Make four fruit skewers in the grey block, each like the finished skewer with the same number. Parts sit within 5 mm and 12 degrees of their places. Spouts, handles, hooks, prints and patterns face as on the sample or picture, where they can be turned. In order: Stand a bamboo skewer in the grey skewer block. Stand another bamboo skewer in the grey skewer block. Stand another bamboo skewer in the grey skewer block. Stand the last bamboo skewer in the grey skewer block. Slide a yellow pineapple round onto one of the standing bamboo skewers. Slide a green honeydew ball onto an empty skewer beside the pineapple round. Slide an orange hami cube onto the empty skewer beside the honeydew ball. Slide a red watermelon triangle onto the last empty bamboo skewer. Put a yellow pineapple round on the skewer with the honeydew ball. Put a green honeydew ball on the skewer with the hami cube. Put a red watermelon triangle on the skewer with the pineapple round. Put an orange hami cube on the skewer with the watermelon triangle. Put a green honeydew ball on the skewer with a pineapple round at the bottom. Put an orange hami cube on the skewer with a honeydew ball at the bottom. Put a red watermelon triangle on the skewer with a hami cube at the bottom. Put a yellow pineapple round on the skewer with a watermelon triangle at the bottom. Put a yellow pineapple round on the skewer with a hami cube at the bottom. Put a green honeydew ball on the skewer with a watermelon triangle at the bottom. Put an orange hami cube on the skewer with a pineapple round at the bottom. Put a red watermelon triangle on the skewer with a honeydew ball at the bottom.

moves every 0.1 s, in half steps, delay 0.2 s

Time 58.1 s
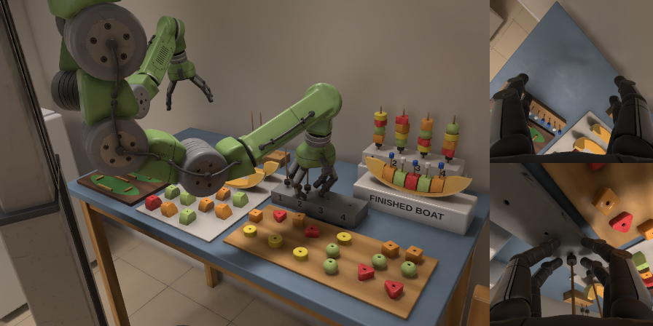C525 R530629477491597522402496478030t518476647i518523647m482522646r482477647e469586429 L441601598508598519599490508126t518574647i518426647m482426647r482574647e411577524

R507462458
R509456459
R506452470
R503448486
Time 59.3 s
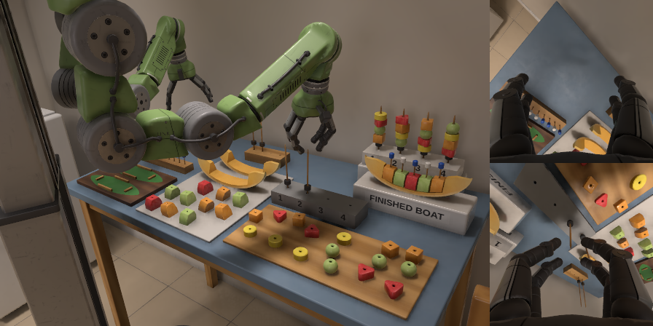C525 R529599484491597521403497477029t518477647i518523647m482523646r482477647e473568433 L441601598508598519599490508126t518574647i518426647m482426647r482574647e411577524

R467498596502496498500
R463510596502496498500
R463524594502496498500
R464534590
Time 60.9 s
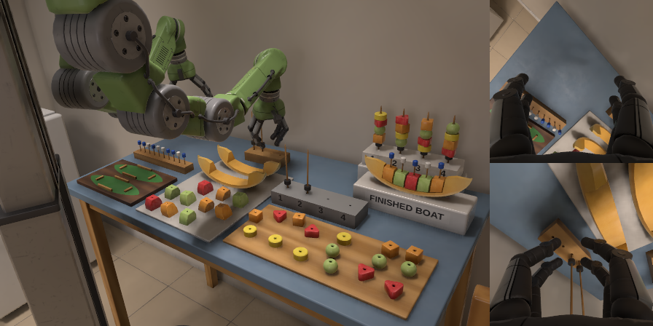C525 R507622545493597521404500470029t518477647i518523647m482523646r482477647e472574466 L441601598508598519599490508126t518574647i518426647m482426647r482574647e411577524

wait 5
R498502500t500502499i500498499m500498499r500503499
R498506504t500503499i500497499r500504499
R495510512t500501500i500499500m500499500r500502500
R493516520t500501500i500499500m500499500r500502500
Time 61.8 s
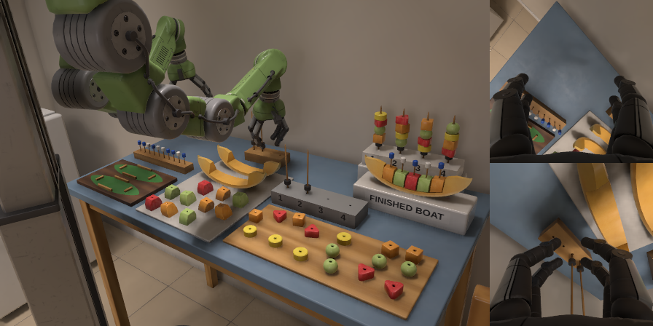C525 R507622545493597522404500471029t518478647i518522646m482522646r482477647e472574466 L441601598508598519599490508126t518574647i518426647m482426647r482574647e411577524

R490522525t500501500i500499500
R488524529t500501500i500499500m500499500r500500501
R488522527t500501500i500498500m500499500r500502499
R492518522t500500501i500500501m500500501r500499500
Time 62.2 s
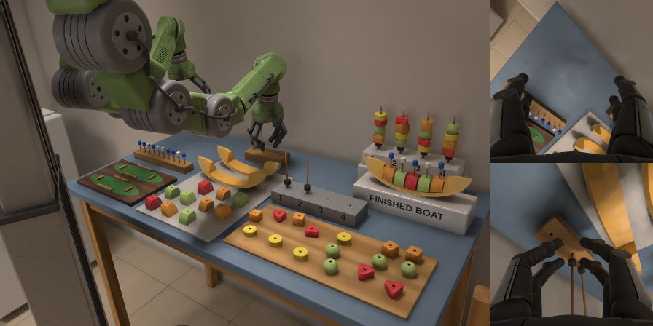C525 R506626550493597521404500471025t518480646i518521646m482521646r482480646e472572469 L441601598508598519599490508126t518574647i518426647m482426647r482574647e411577524

R495512512m500500501
R496504506t500499500
R496502502
hold
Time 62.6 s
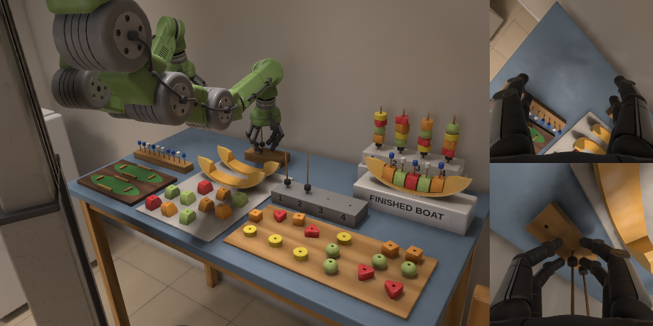C525 R504630555493597521404500471024t518480647i518520647m482521647r482480646e472570473 L441601599508598519599490508126t518574647i518426647m482426647r482574647e411577524

hold
Rt500503500i500496500m500497500r500503500
Rt500505500i500494500m500495500r500505500
Rt500505500m500495500
Rt500501499i500497499m500498499r500501499
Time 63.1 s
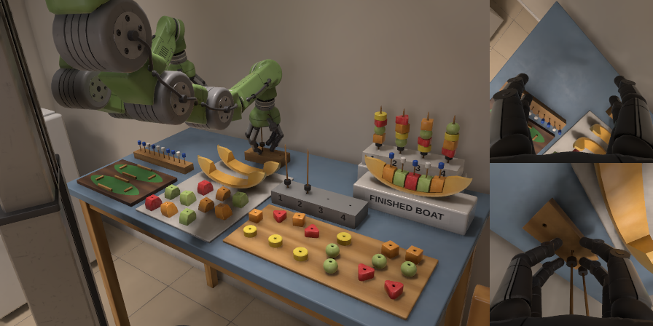C525 R504631555493597522404500471024t518480647i518520647m482520647r482480647e472570473 L441601598508598519599490508126t518574647i518426647m482426647r482574647e411577524

Rt500502499i500496499m500497499r500503499
Rm500497499
hold
hold
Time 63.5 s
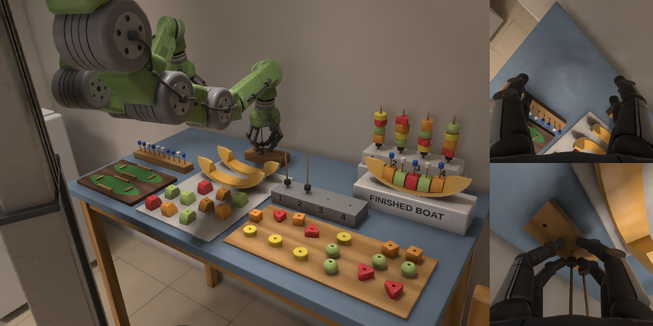C525 R504631555493597522404500471013t518484646i518514646m482516646r482484646e472570473 L441601598508598519599490508126t518574647i518426647m482426647r482574647e411577524

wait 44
R500490498
R500480498
R498466496
R498454496
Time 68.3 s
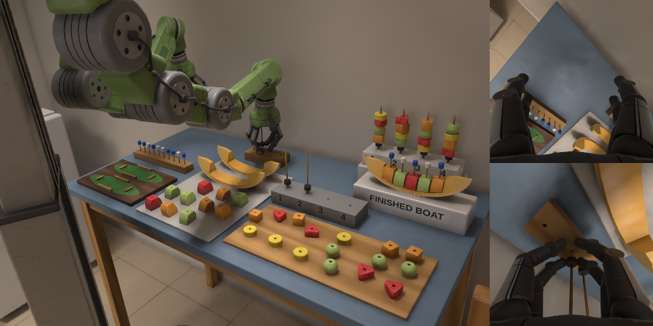C525 R504630555493597522404500471010t518486646i518512646m482515646r482484646e472570473 L441601599508598519599490508126t518574647i518426647m482426647r482574647e411577524

R503442492
R509434485
R520432473
R531434460
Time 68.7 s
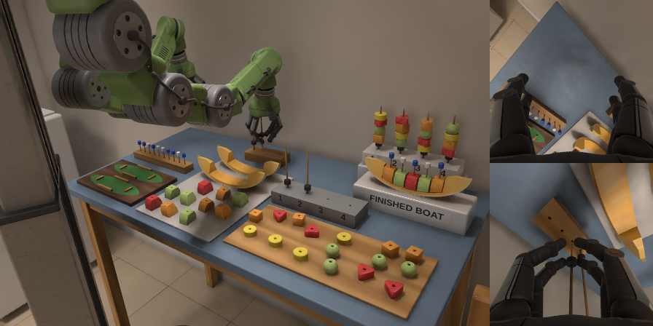C525 R504621555493597522404500471010t518486646i518512646m482515646r482484646e472568473 L441601599508598519599490508126t518574647i518426647m482426647r482574647e411577524

R542440443
R549446431498502500500
R554454421498504500500
R554462418498506500500
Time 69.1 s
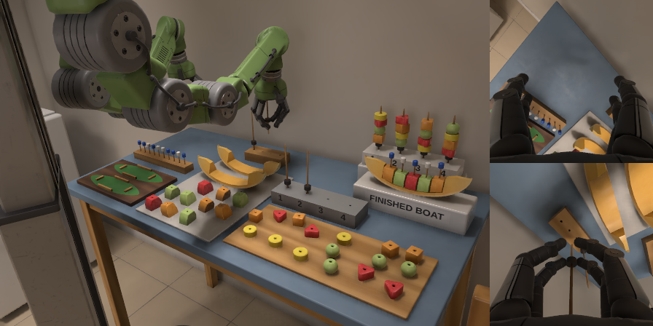C525 R511607547494597522404500471010t518486646i518512646m482515646r482484646e475566469 L441601599508598519599490508126t518574647i518426647m482426647r482574647e411577524

R554472414498506500500
R552478409500506500500
R549486405500506502500
R545492403498506502500
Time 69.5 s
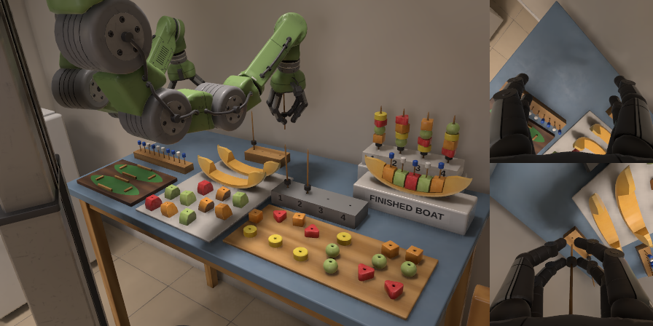C525 R522598530495597522403501475010t518486646i518512646m482515646r482484646e480566461 L441601598508598519599490508126t518574647i518426647m482426647r482574647e411577524

R541498401498506500500
R537504400498506500500
R533510400498506500500
R529516398498508500500
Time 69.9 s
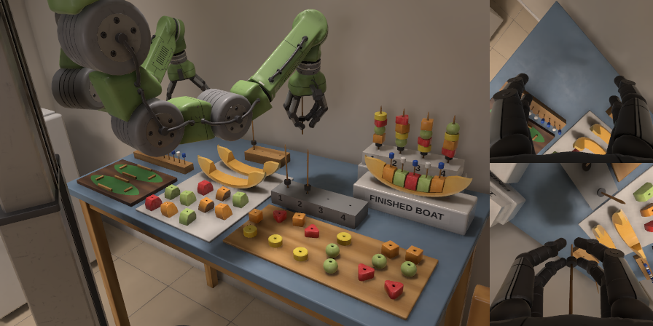C525 R532596509496597523402500479010t518486646i518512646m482515646r482484646e482567449 L441601598508598519599490508126t518574647i518426647m482426647r482574647e411577524

R523522397498506500500
R519528401498506500500
R516536409e483508455 Le500502500
R512542419
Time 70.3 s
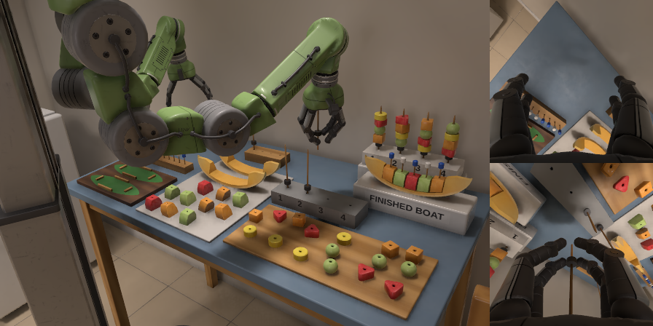C525 R539599487497597523401500484010t518486646i518512646m482515646r482484646e480570438 L441601598508598519599490508126t518574647i518426647m482426647r482574647e411577524

R506546436500502500500
R503550456
R500548478
R496546494
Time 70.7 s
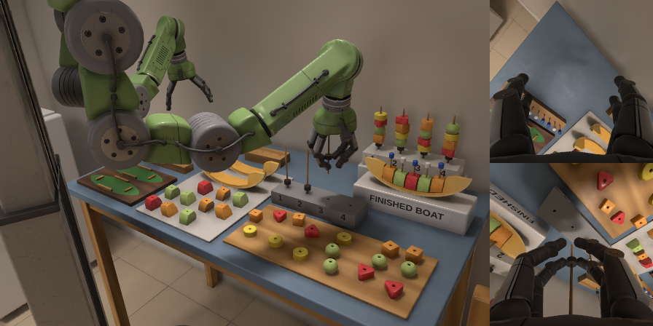C525 R542608470497597523401500487010t518486646i518512646m482515646r482484646e476574429 L441601598508598519599490508126t518574647i518426647m482426647r482574647e411577524

R496536504
R497526508
R498514506
R498506502
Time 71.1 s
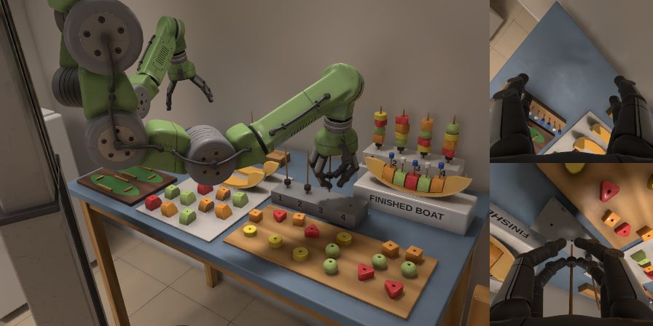C525 R542618468497597523401500487010t518486646i518512646m482515646r482484646e474579427 L441601598508598519599490508126t518574647i518426647m482426647r482574647e411577524

R498502500500500500500
hold
hold
hold
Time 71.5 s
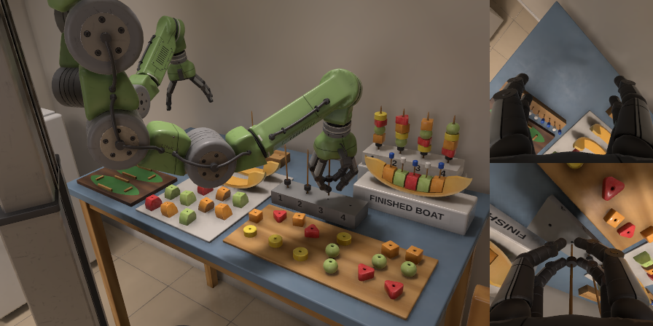C525 R542621469497597523401500487010t518486646i518512646m482515646r482484646e474580428 L441601598508598519599490508126t518574647i518426647m482426647r482574647e411577524

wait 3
R498506500e504514502
R498512502e502518500
R498512502e498510500
R498506500502500498500e498502498
R496506498
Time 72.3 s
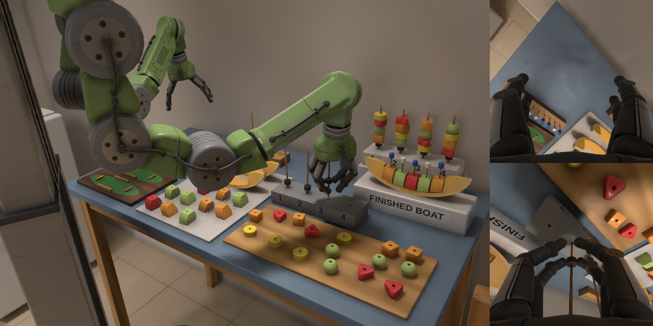C525 R542622469497597523401500487010t518486646i518512646m482515646r482484646e474582428 L441601598508598519599490508126t518574647i518426647m482426647r482574647e411578524

R498506498
hold
hold
hold
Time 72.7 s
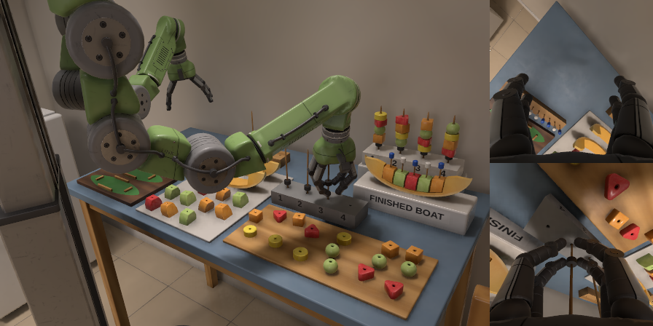C525 R542624469498597523401501487010t518486646i518512646m482515646r482484646e473583427 L441601598508598519599490508126t518574647i518426647m482426647r482574647e411577524

hold
R498500496
hold
hold
hold
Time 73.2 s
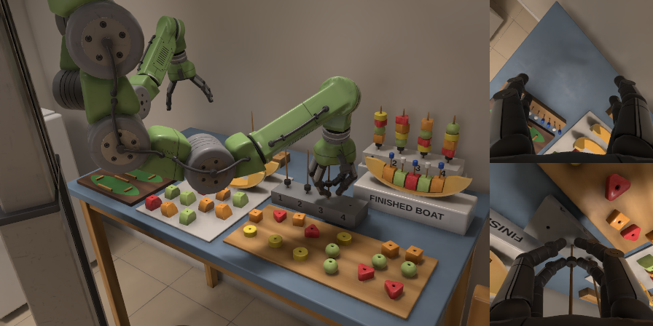C525 R542624469498597523401501487010t518486646i518512646m482515646r482484646e473583427 L441601598508598519599490508126t518574647i518426647m482426647r482574647e411577524

R498506500
R498514500
R498520498
R498522498
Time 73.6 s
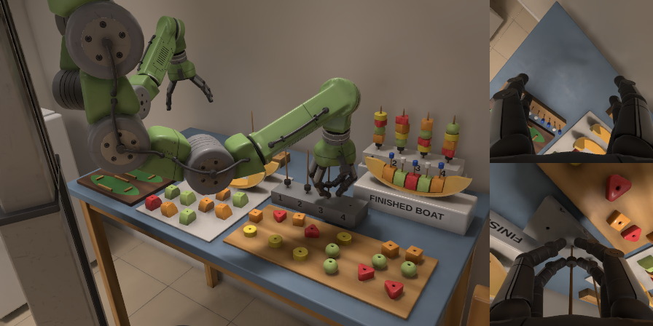C525 R542625469498597523401501487010t518486646i518512646m482515646r482484646e473583427 L441601598508598519599490508126t518574647i518426647m482426647r482574647e411577524

R498518498
R498512498
hold
hold
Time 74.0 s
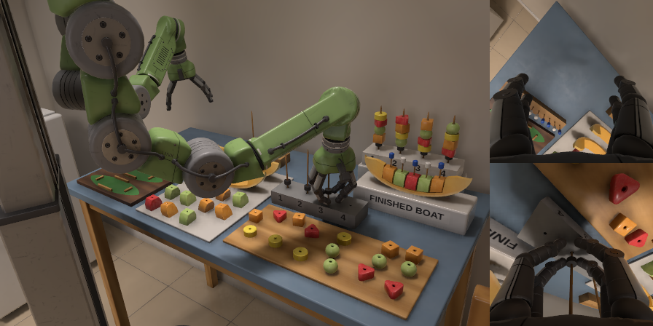C525 R542630469498597523401501487010t518486646i518512646m482515646r482484646e473585427 L441601598508598519599490508126t518574647i518426647m482426647r482574647e411577524

hold
Rt500499501i500501500m500499500r500501500
Rt500496501i500505500m500502500r500498500
Rt500493501i500509501m500506500r500494500
Rt500493500i500510500m500507500r500493500
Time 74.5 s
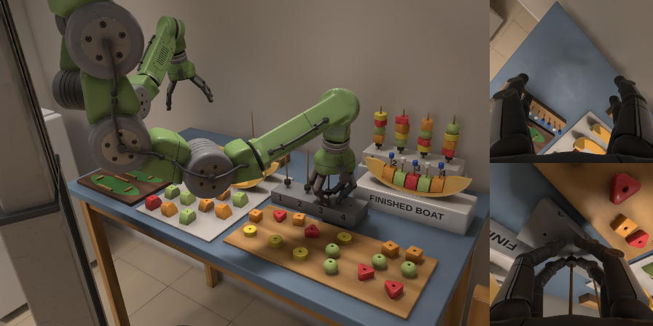C525 R542630469498597523401501487011t518485646i518512646m482516646r482484646e472585427 L441601598508598519599490508126t518574647i518426647m482426647r482574647e411577524

Rt500495500i500507500
hold
hold
hold
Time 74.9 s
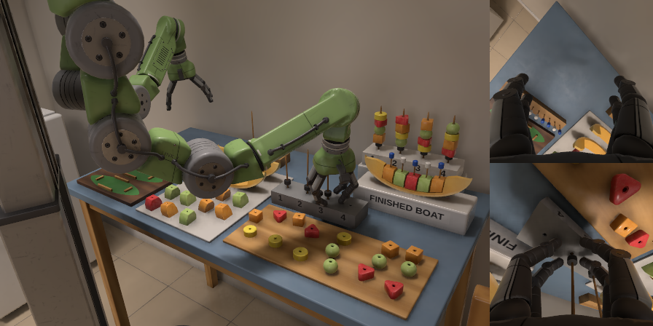C525 R542630469498597523401501487028t518478646i518521646m482522647r482478646e472585427 L441601598508598519599490508126t518574647i518426647m482426647r482574647e411577524

R500496496
R501492490
R499484480
R500474468
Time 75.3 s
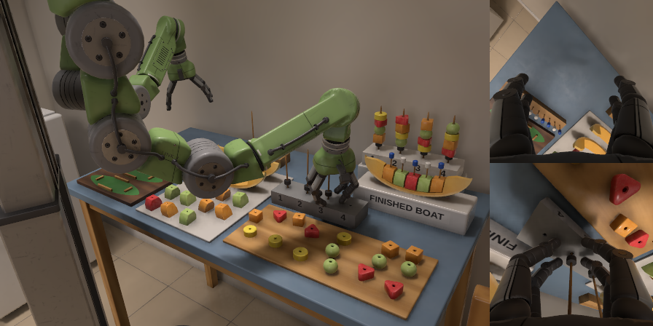C525 R542630469498597523401501487030t518477647i518523646m482523647r482477646e473585427 L441601598508598519599490508126t518574647i518426647m482426647r482574647e411577524

R498464464
R490458467
R477452478
R463448489
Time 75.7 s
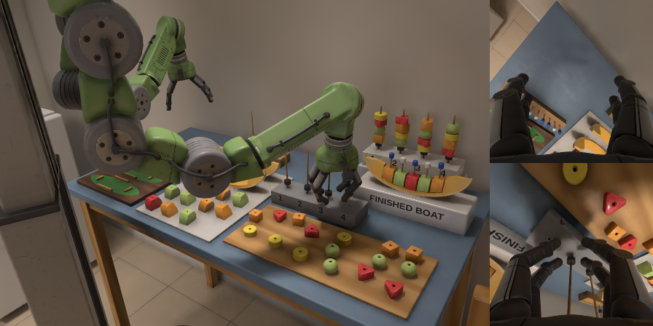C525 R542625463498597524401501487030t518477647i518523646m482523647r482477646e472584425 L441601598508598519599490508126t518574647i518426647m482426647r482574647e411577524

R450442505
R436440522
R427442537
R424446549
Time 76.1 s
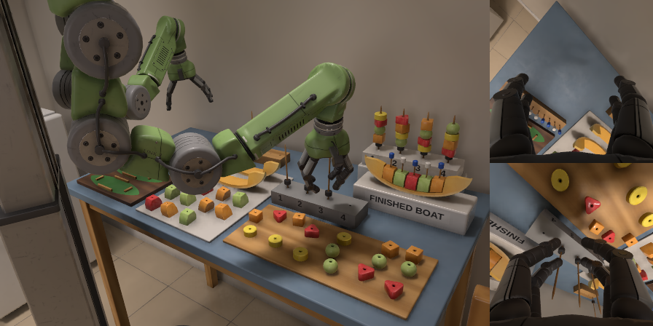C525 R534613461499597524401502487030t518477647i518523646m482523647r482477646e467580423 L441601598508598519599490508126t518574647i518426647m482426647r482574647e411577524

R426454559
R427462569
R431470575500500504500
R436478582e491476519 Le500502500
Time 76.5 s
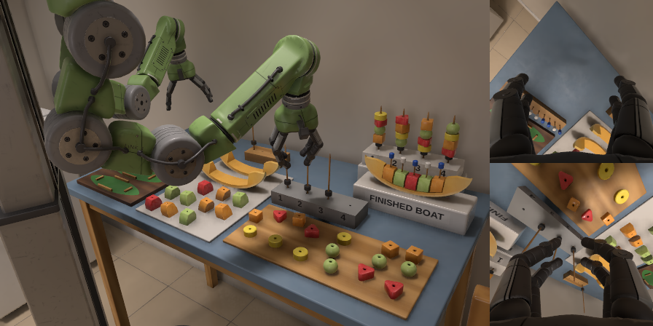C525 R519602471499597523401502487030t518477647i518523646m482523647r482477646e459575424 L441601598508598519599490508126t518574647i518426647m482426647r482574647e411577524

R446488588
R453498593
R461510598
R469518600
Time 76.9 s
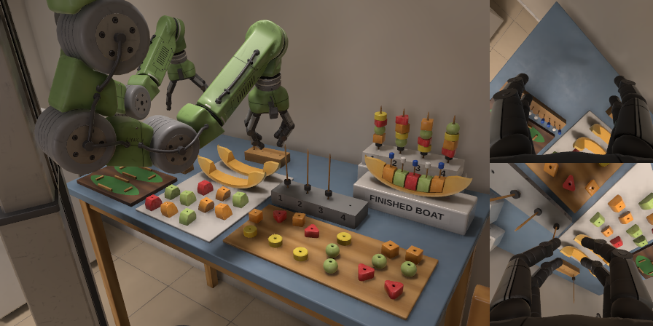C525 R505597489498597522401500487030t518477647i518523646m482523647r482477646e457572429 L441601598508598519599490508126t518574647i518426647m482426647r482574647e411577524

R477524599
R485530597
R489536595502500500500
R493540596
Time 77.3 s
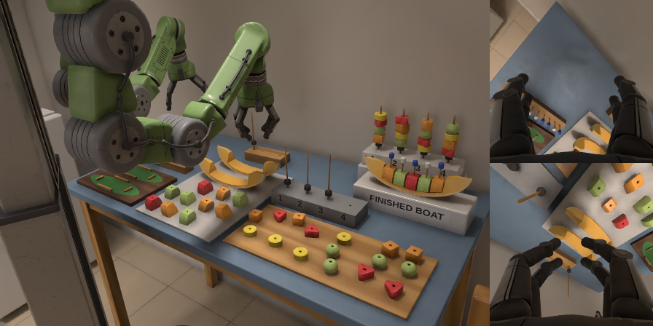C525 R498601511497598522401500487030t518477647i518523646m482523647r482477646e460575441 L441601598508598519599490508126t518574647i518426647m482426647r482574647e411578524

R498544592
R500548586
R503546576
R504542560
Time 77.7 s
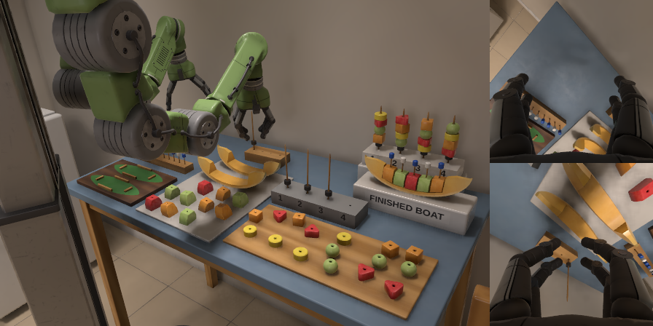C525 R497610532497598521401499487030t518477647i518523646m482523647r482477646e464577456 L441601599508598519599490508126t518574647i518426647m482426647r482574647e411578524

R503536544
R500526528
R499516514
R500510504
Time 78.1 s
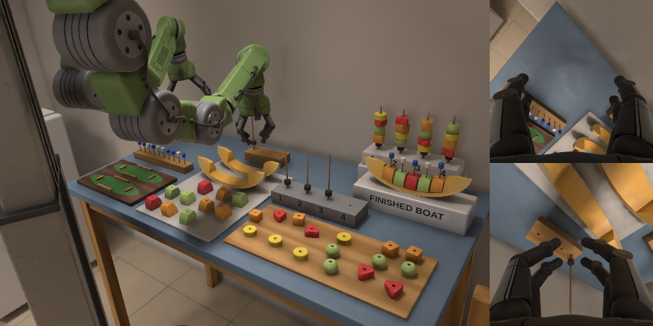C525 R497619547497598522401499487030t518477647i518523646m482523647r482477646e466575465 L441601599508598519599490508126t518574647i518426647m482426647r482574647e411578524

hold
R500500498
R500500498
hold
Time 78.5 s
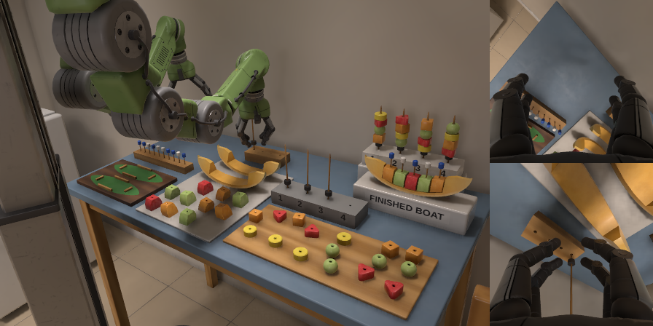C525 R497622549497597523401500487030t518477647i518523646m482523647r482477646e466575466 L441601598508598519599490508126t518574647i518426647m482426647r482574647e411577524

hold
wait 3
R498500502t500501500m500499500
R498504506t500502500i500498500m500497500r500502500
R497510512i500499500m500498500
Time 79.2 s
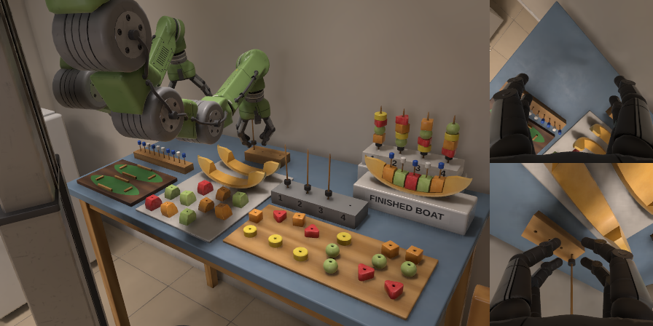C525 R497622549497597523401500487030t518477647i518523646m482523647r482477646e466575466 L441601598508598519599490508126t518574647i518426647m482426647r482574647e411577524

R499516520i500498500m500498500r500502500
R496520526t500502500i500498500m500498500r500502500
R494522530500500500500t500501500i500499500r500501500
R496522528t500502500i500498500m500498500r500502500
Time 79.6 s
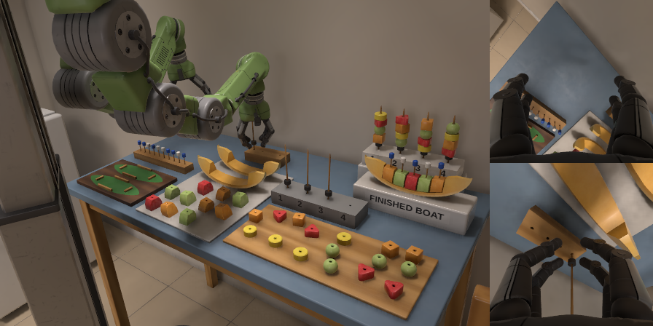C525 R497625553497597522401500487026t518479647i518521646m482521647r482479646e467574469 L441601598508598519599490508126t518574647i518426647m482426647r482574647e411578524

R496518524t500499500i500500501m500501500r500500501
R497510514
R498504506t500499500
R498500502
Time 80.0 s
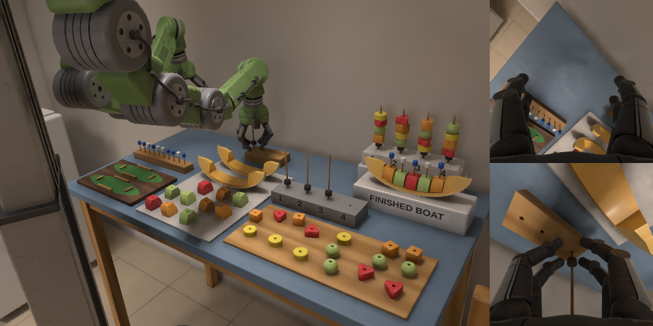C525 R496630559497598522401499487024t518480646i518520647m482519647r482480647e467570474 L441601599508598519599490508126t518574647i518426647m482426647r482574647e411578524

Rr500500499
hold
Rt500503500i500496499m500497500r500504499
Rt500505500i500494499m500495500r500505500
hold
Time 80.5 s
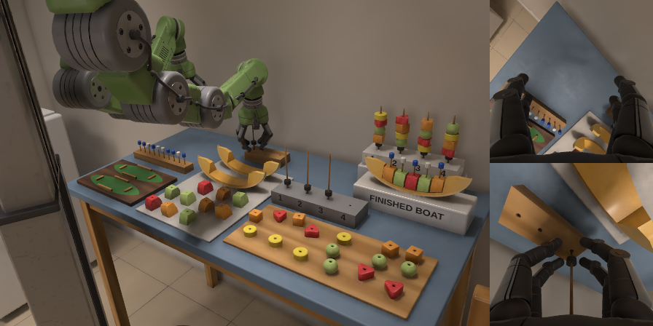C525 R496631560497597522401500487025t518479647i518521647m482520647r482480646e467570475 L441601598508598519599490508126t518574647i518426647m482426647r482574647e411577524

Rt500502500i500499500m500498500r500501500
Rt500502499i500498499m500497499r500502499
Ri500498499r500502499
Rt500501500i500498500
